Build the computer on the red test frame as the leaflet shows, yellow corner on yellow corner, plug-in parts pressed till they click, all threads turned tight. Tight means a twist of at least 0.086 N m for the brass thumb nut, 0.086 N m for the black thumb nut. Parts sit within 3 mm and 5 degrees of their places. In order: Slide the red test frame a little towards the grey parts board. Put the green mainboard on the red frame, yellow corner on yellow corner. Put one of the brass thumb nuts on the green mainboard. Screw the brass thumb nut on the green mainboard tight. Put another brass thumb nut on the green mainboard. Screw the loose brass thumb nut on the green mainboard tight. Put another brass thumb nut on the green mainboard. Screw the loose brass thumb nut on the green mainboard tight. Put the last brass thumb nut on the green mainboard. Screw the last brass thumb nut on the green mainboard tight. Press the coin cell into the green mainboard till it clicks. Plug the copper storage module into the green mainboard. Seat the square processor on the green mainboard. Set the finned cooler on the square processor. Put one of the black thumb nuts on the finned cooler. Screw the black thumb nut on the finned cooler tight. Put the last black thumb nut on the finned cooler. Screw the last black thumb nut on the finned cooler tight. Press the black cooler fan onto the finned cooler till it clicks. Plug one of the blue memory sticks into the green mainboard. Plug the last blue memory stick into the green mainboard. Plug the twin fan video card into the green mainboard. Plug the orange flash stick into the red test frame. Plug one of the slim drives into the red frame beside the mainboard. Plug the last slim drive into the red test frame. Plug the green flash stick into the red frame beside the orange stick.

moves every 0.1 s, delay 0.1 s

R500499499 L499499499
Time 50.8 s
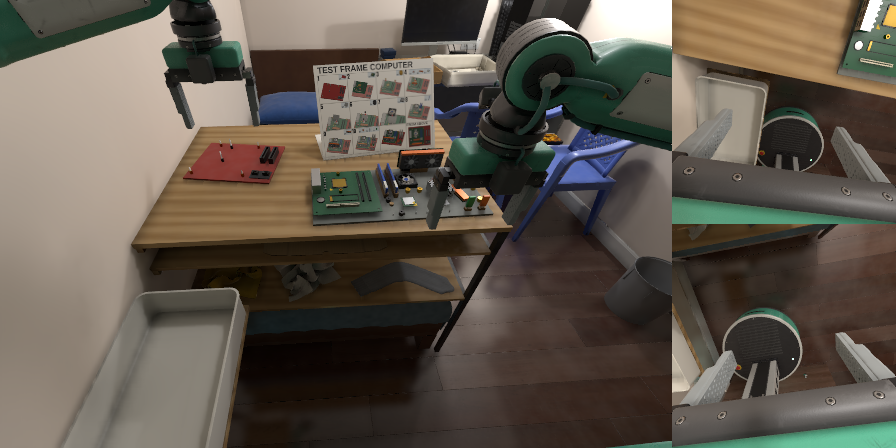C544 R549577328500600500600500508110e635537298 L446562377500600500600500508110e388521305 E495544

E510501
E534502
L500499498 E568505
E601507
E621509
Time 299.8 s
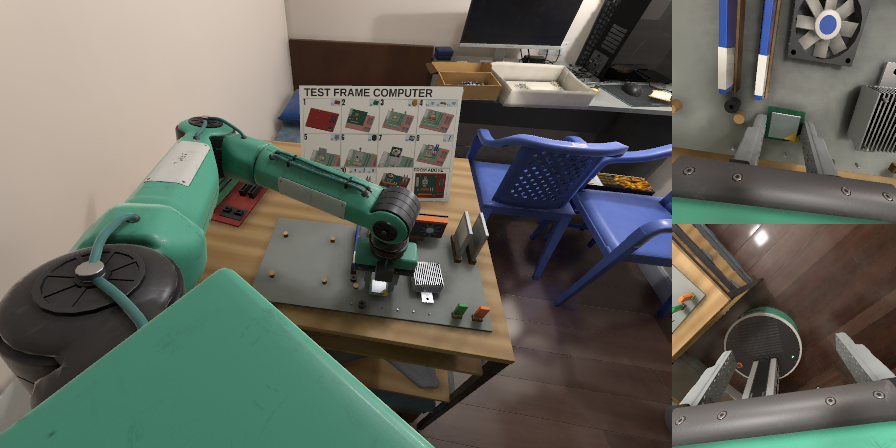C548 R606576264500600500577500436110e645534181 L521639330500600500599500486039e436577367 E540547

L500500500
hold
hold
L499499499500500500461
hold
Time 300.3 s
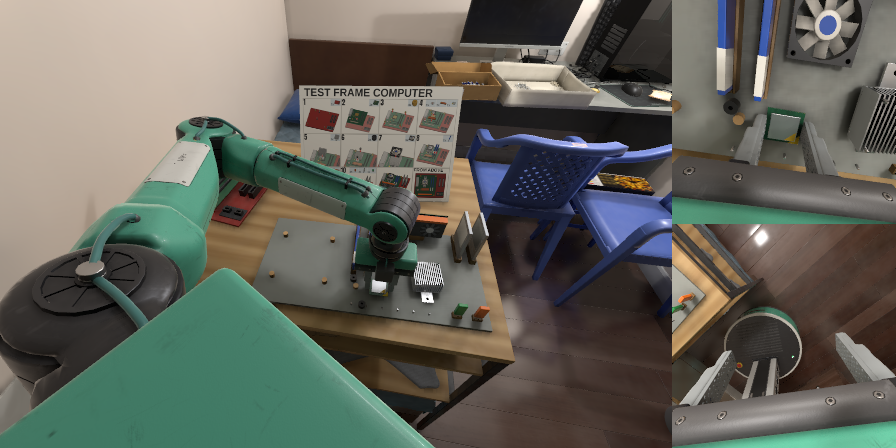C548 R606576264500600500577500436110e645534181 L521639330500600500599500486039e436577367 E540547

hold
hold
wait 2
L499489499
L499480500
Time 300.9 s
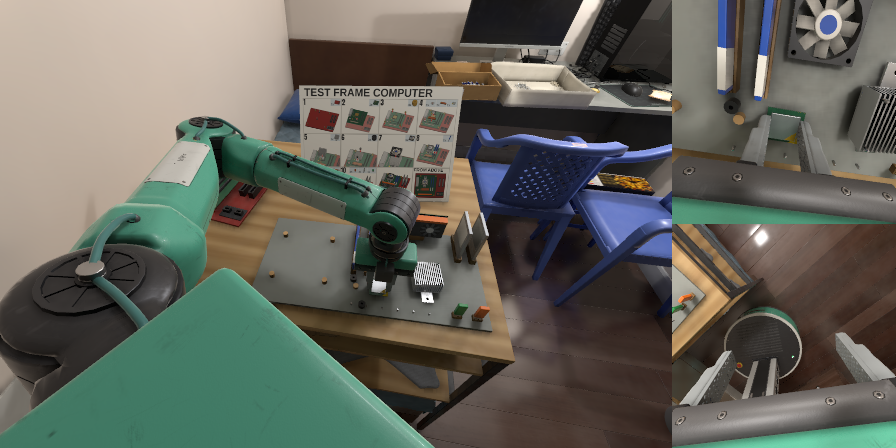C548 R606576264500600500577500436110e645534181 L521638330500600500599500486030e435577367 E540547

L495476503500502500500
L489479508500504500500
L477482518500509500500
L465485528500514501500
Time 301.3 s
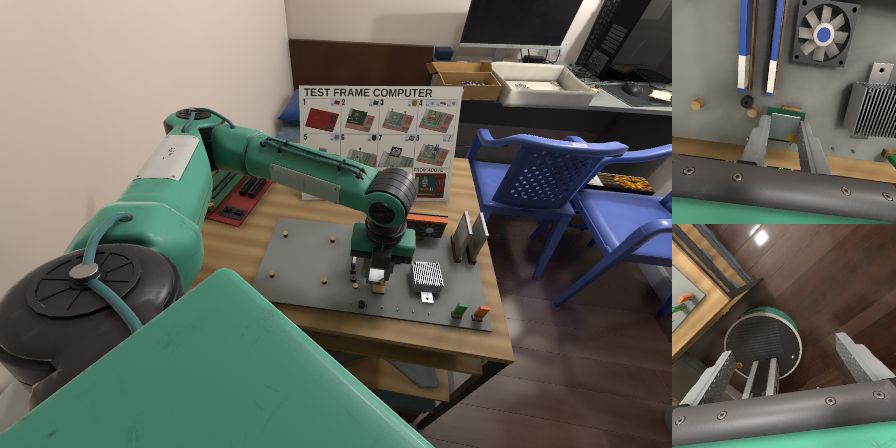C548 R606576264500600500577500436110e645534181 L516629334500600500598500479030e429572367 E540547

L455489535500518500500e443480484
L451491538500520500500
L450493539500520500500
L450495540501521501500
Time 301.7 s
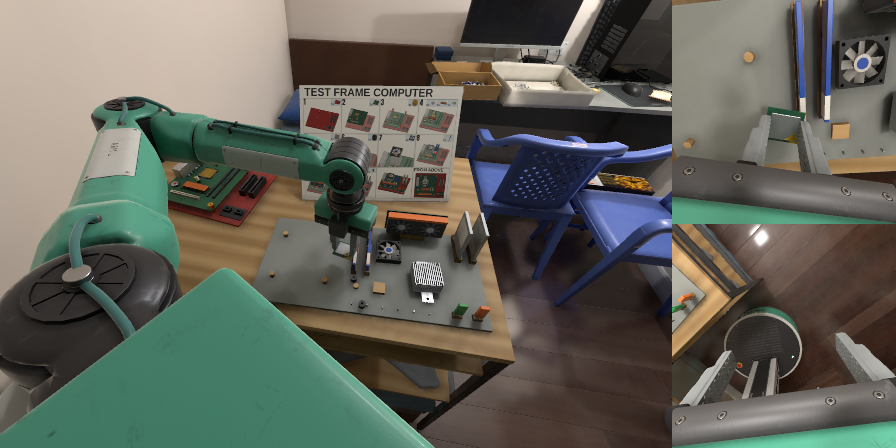C548 R606575264500600500577500436110e646534181 L500625347500600499590499457030e410566361 E540547

L450497539501521501500
L451497539500521500500
L450497539500521500500
L450498539501521501500
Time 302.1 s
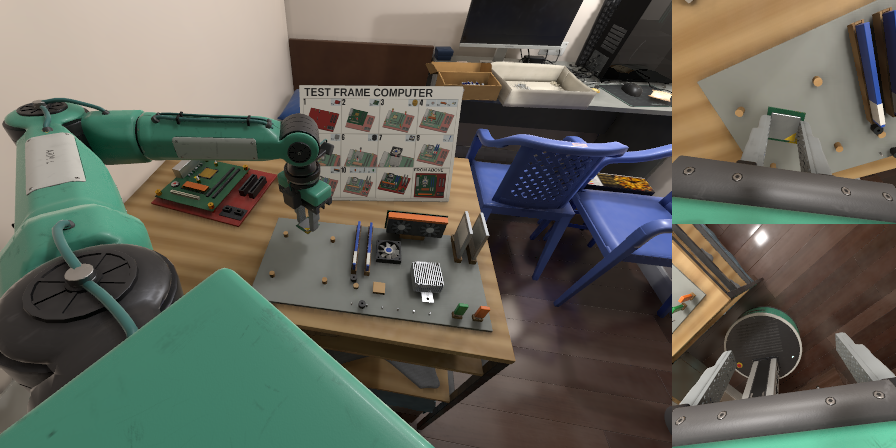C548 R606576264500600500577500436110e646534181 L479624364500600499573499432030e389562348 E540547

L450499539501521501500
L450499540501521500500
L450500539500521500500
L450500539500521500500
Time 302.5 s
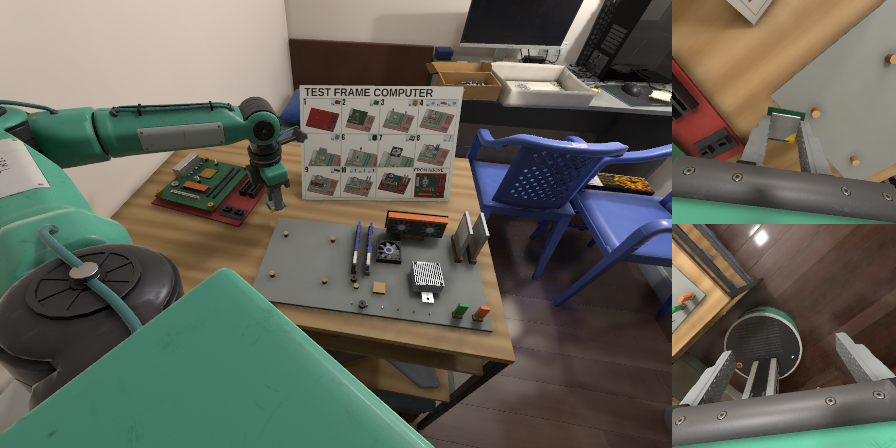C548 R606576264500600500577500436110e646534181 L458624381500600500550500413030e378558337 E540547

L451500539501521500500
L451501539501521500500
L451501538501520501500
L450501539501521501500
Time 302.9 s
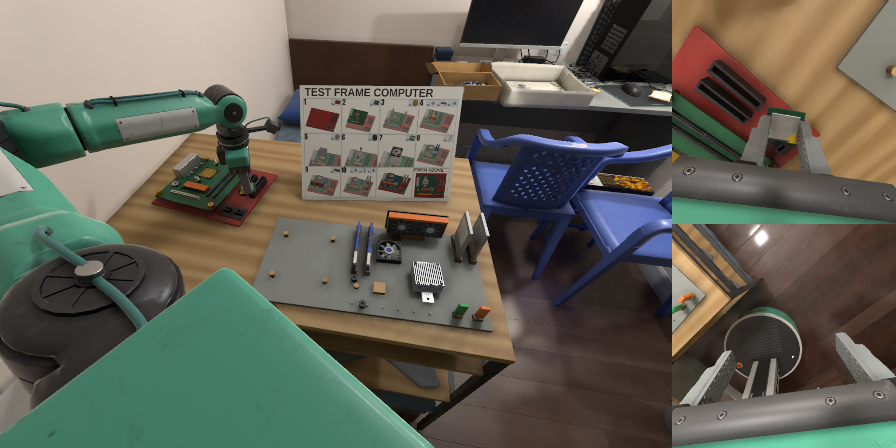C548 R606575264500600500577500436110e646534181 L435625400500600500518500402030e373556331 E540547

L451502539501521500500
L451504539501521500500
L452504538501520501500
L455505536500520501500
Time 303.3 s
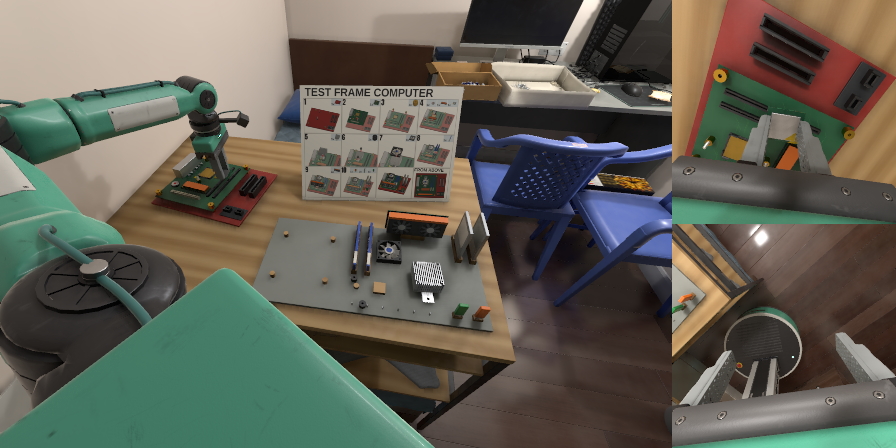C548 R606575264500600500577500436110e646534181 L416627414501600500492500400030e374556331 E540547

L463506530500517501500
L472507523501513500500
L484509513501507500500
L494511504501503501500
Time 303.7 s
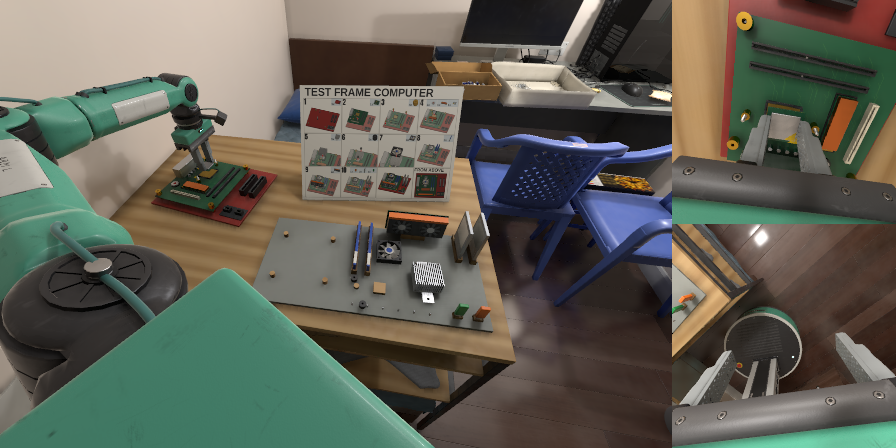C548 R606575264500600500577500436110e646534181 L401630426501600500471500404030e378558336 E540547

L499508500
hold
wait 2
L501498499
hold
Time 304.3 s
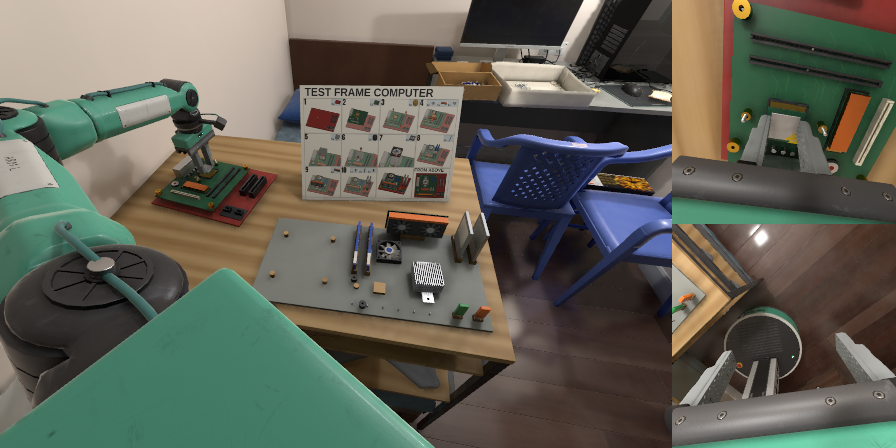C548 R606575264500600500577500436110e646534181 L401633427500600500469500405030e379559337 E540547

L502497498
hold
hold
hold
L500499499500500499500
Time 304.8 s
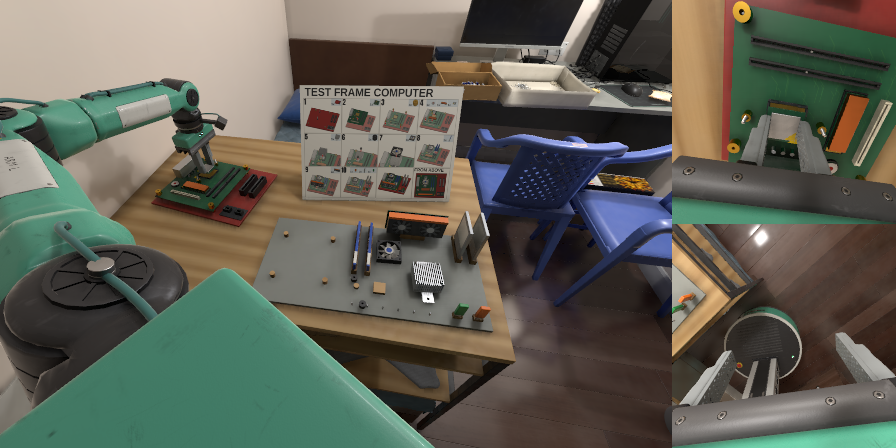C548 R606575264500600500577500436110e646534181 L401632427500600500469500405030e379559337 E540547

L499501498500501499500
L499503498500501499500
L499503498
L500503498
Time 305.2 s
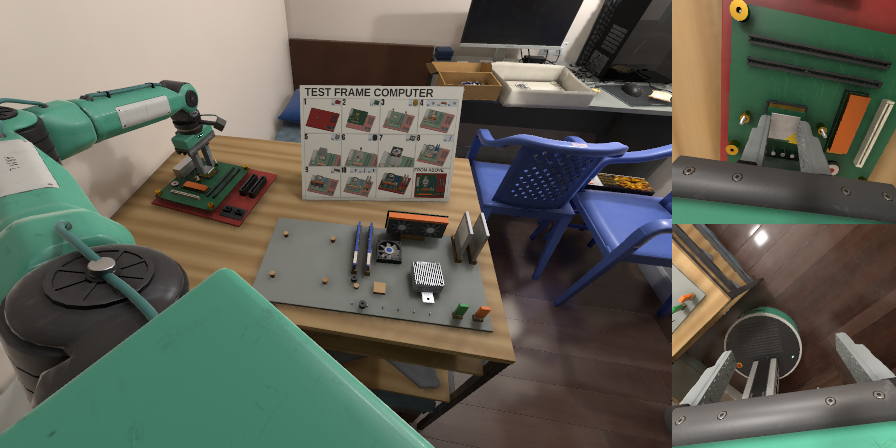C548 R606575264500600500577500436110e646534181 L401634427502600500469501405030e379559337 E540547

L500503498
L500503498
L500503499
hold
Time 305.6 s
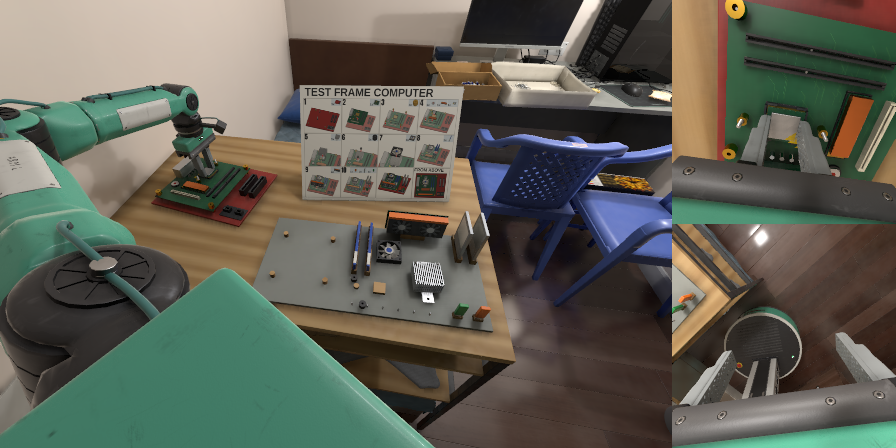C548 R606575264500600500577500436110e646534181 L401636426502600500469501405030e379559337 E540547

L500501499
hold
hold
L500499499500500500510
L500498499500500500507
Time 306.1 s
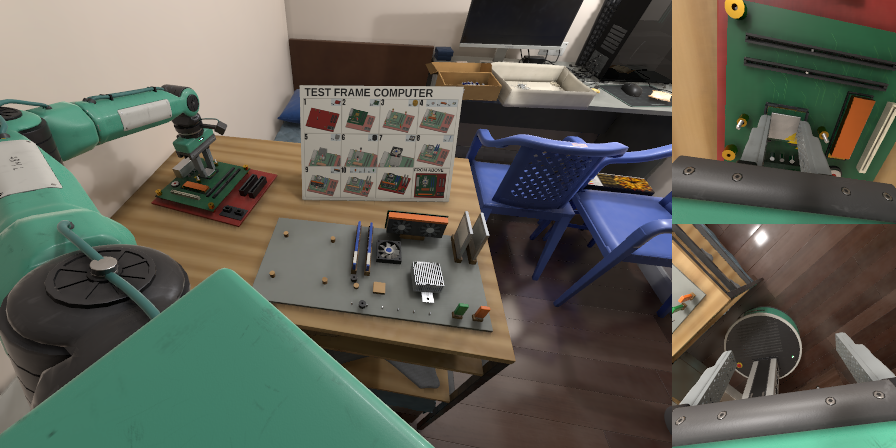C548 R606576264500600500577500436110e646534182 L401636427501600500469501405030e379559338 E540547

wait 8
L500499498
hold
hold
hold
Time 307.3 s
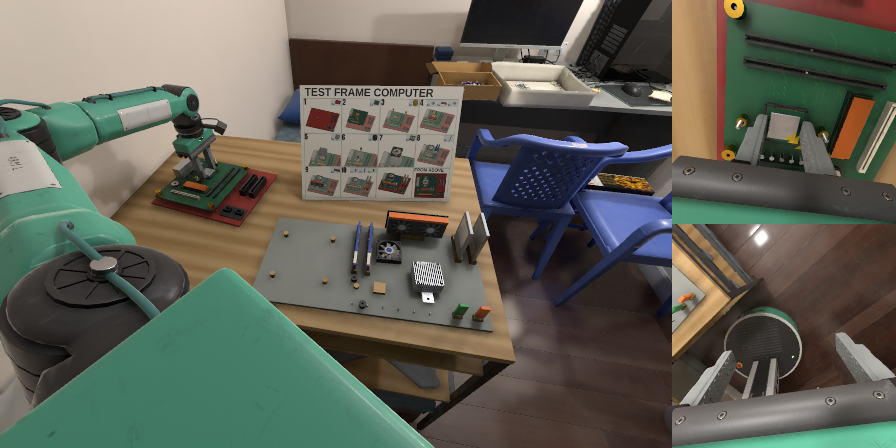C548 R606575264500600500577500436110e646534181 L401636426501600500469501405037e379559338 E540547

L500489499
L501480498
L510476492500496500500
L522478485500492499500
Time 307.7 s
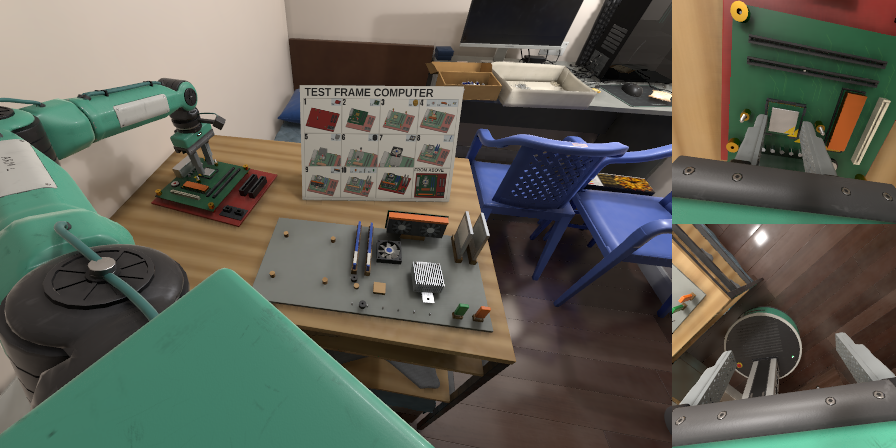C548 R606575264500600500577500436110e646534181 L402630425501600500471501404037e378558336 E540547

L536481476500487500500
L547485470500483500500
L553488466500481500500
L555491465500481499500
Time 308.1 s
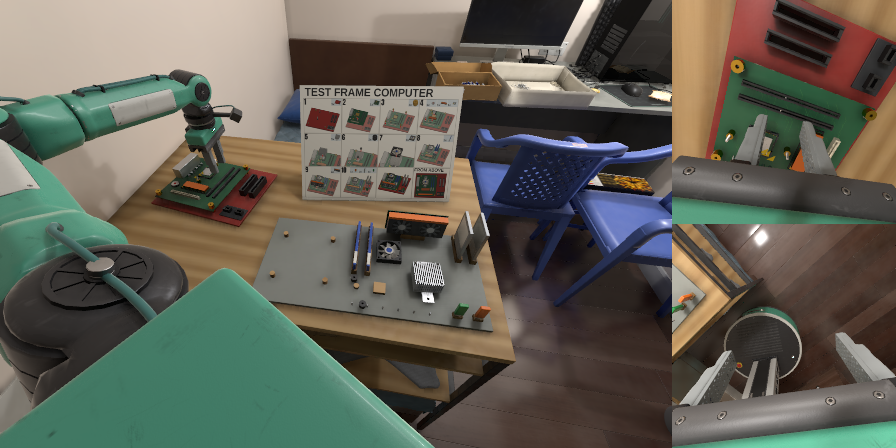C548 R606576264500600500577500436110e646534181 L420624414501600501493501400037e374556333 E540547

L555493465500480499500
L555494465500480500500
L556495465499480500500
L557496464499480499500
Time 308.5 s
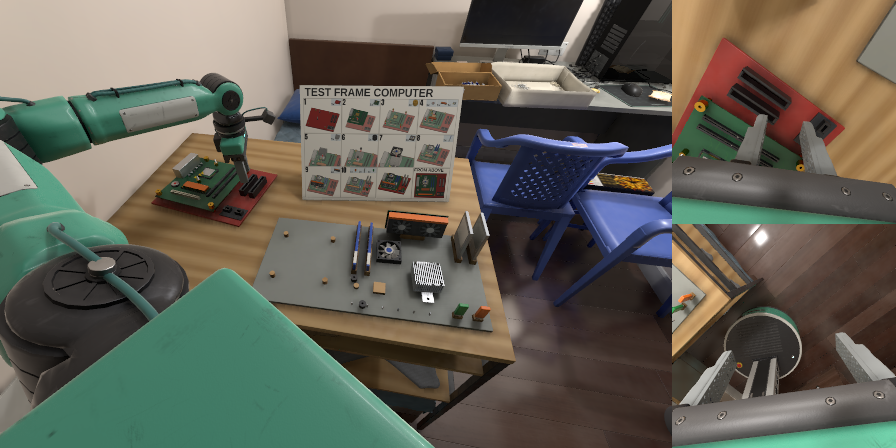C548 R606575264500600500577500436110e646534182 L440621402501600502518502402037e375556333 E540547

L556497464500480499500
L555497464500480499500
L556497464499480500500
L556498465499480500500e527511527
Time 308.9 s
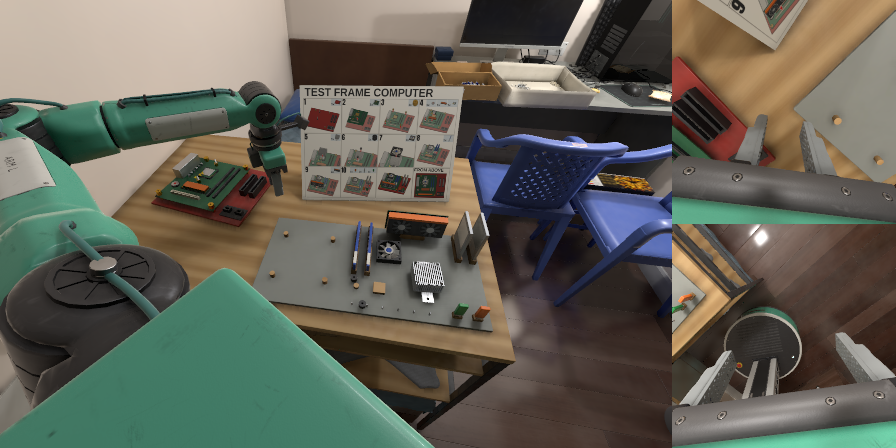C548 R606575264500600500577500436110e646534182 L463620388501600502545501411037e380559339 E540547

L556499465499480499500
L555498465500480499500
L555499464500480500500
L555499464500480500500
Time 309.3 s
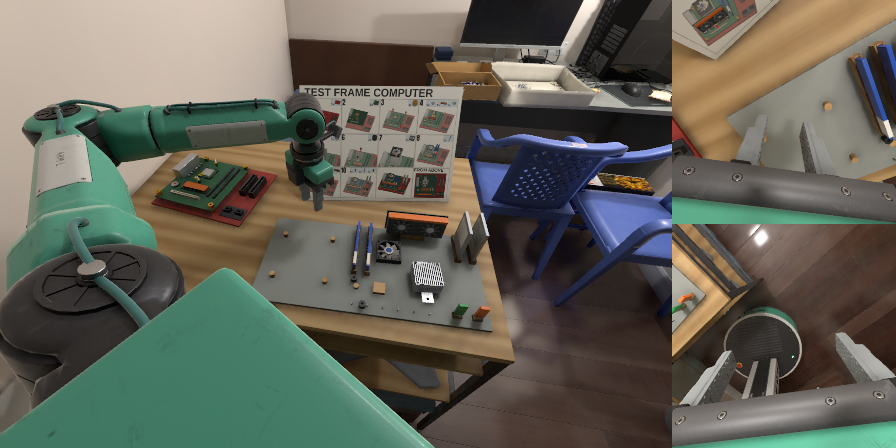C548 R606576264500600500577500436110e646534181 L489620371500600502571501430037e397566353 E540547

L555499465499480499500e552512527
L555500465499480499500
L555500465500480500500
L555501464500480500500
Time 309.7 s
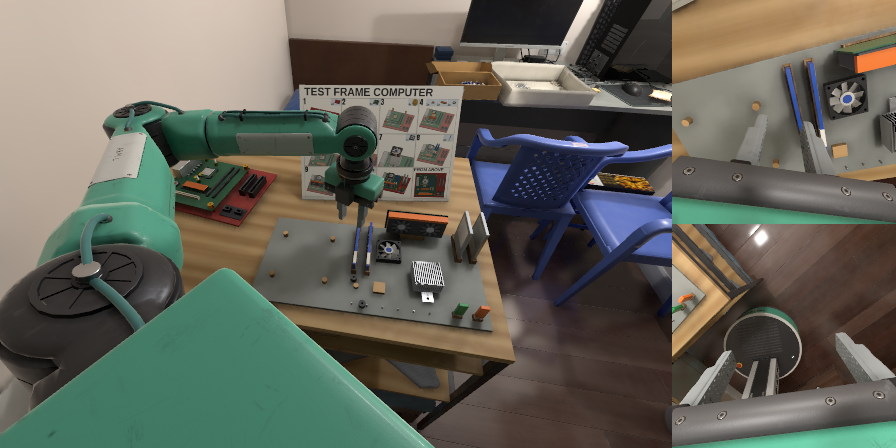C548 R606575264500600500577500436110e646534181 L512620357500600501588501453037e419571364 E540547

L555501465500480499500
L554502465500480499500e564511510
L552502466499481499500e562508506
L547502470499483500500
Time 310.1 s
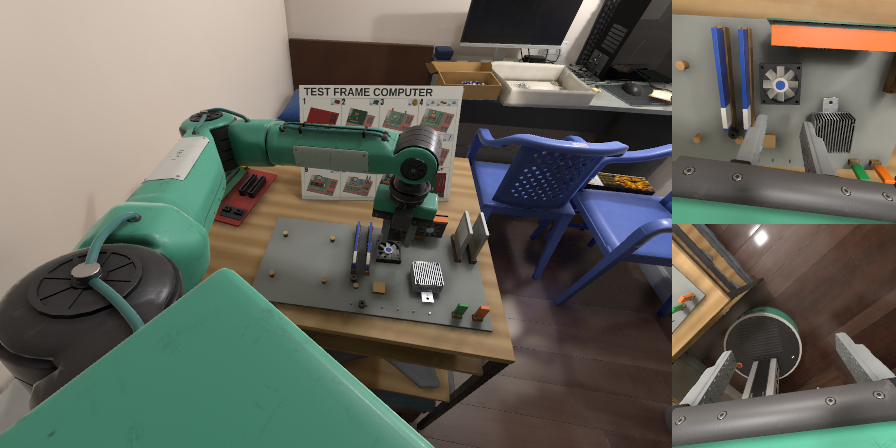C548 R606575264500600500577500436110e645534181 L532621345500600501597500477037e439575368 E540547

L535502477500487500500
L524503483500491499500
L511502492
L503500497500498499500
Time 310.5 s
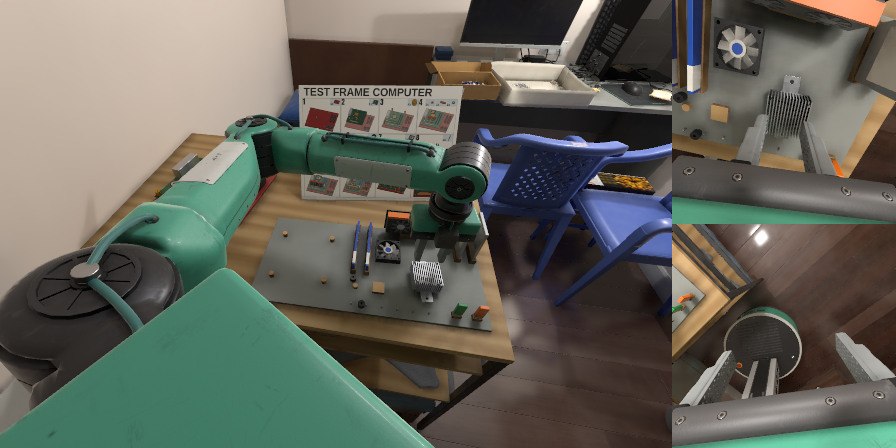C548 R606575264500600500577500436110e645534181 L546622336500600500600500494037e458578368 E540547

hold
hold
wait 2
L498500501
hold
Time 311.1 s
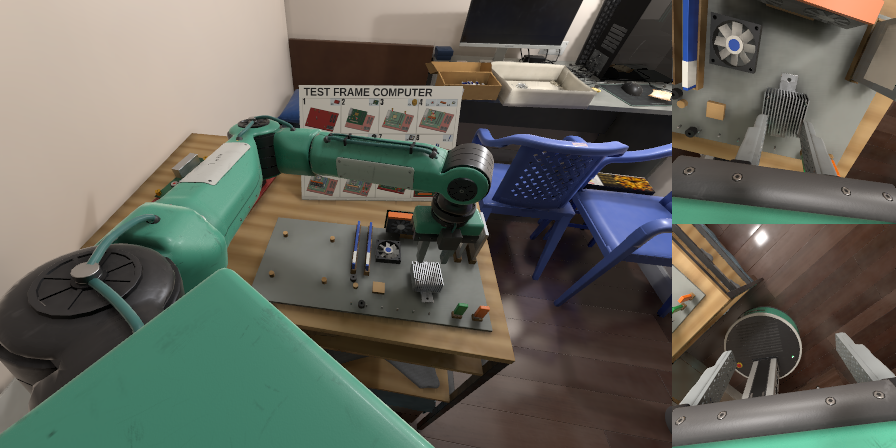C548 R606575264500600500577500436110e645534181 L546622336500600500600500495037e459578368 E540547

hold
hold
L499503498500501500531
L500508496
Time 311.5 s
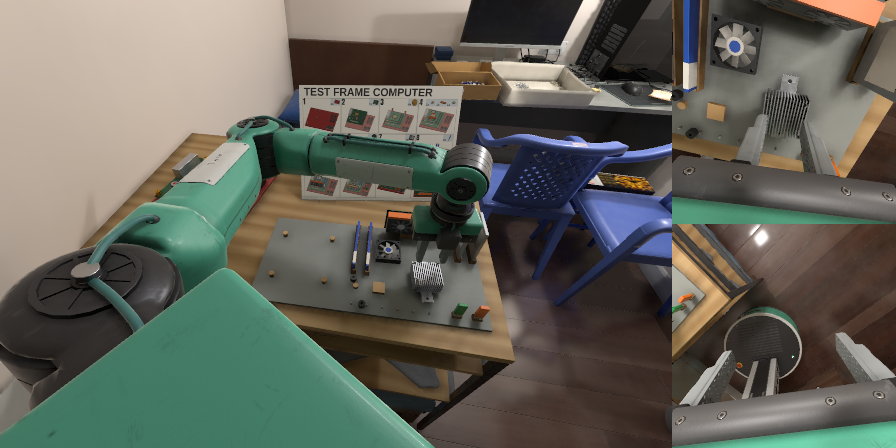C548 R606575264500600500577500436110e645534181 L546623336500600500600500495037e459578368 E540547

L500512494
L500515494
L499518496
L499520499
